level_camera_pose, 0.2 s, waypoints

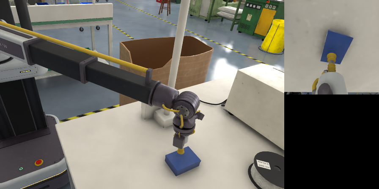R 168 539 473, 8 100 -4, 84 -9 -53, 40. Camera 592, 4 55 83, 100 -7 0
R542635368508600496584491447040

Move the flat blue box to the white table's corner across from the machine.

R544639367506600497585493447000
